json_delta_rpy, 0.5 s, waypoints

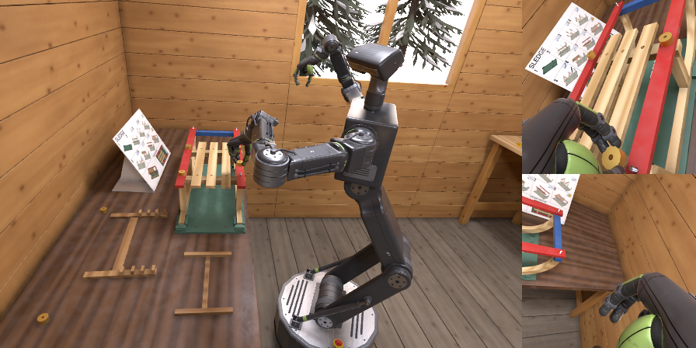R 360 -404 479, 0 0 -100, 98 -18 0, 34, tips 15 22 125, 24 71 126, 6 72 126, -10 40 66, -22 39 60. L 466 135 262, 0 1 -100, -94 35 0, 19, tips 15 -29 124, 24 -62 125, 7 -64 124, -10 -43 56, -22 -42 51. Base. Camera 65 1186 831, 25 -84 -48, -94 -32 7

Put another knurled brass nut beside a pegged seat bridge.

{"right": {"position": {"x": -0.6, "y": 0.7, "z": 0.3}, "rotation": {"roll": -0.1, "pitch": 0.0, "yaw": 0.0}, "thumb": {"thumb_x": -0.1, "thumb_y": -0.3, "thumb_z": 0.0}, "index": {"index_x": 0.0, "index_y": 0.4, "index_z": 0.0}, "middle": {"middle_x": 0.0, "middle_y": -0.4, "middle_z": 0.1}, "ring": {"ring_x": 0.0, "ring_y": -0.1, "ring_z": 0.0}, "little": {"little_x": 0.5, "little_y": 0.0, "little_z": -0.5}}, "left": {"position": {"x": -0.2, "y": -0.9, "z": -16.9}, "rotation": {"roll": -0.3, "pitch": -0.3, "yaw": -0.1}, "grip": 0.04, "thumb": {"thumb_x": 0.8, "thumb_y": -10.9, "thumb_z": -2.9}, "index": {"index_x": -1.8, "index_y": 5.4, "index_z": -2.2}, "middle": {"middle_x": -0.6, "middle_y": 6.0, "middle_z": -2.1}, "ring": {"ring_x": -0.2, "ring_y": -0.3, "ring_z": -0.2}, "little": {"little_x": 0.6, "little_y": 0.9, "little_z": 0.7}}, "base": {"forward": 0.1, "left": 0.2, "turn_left": 0.0}}
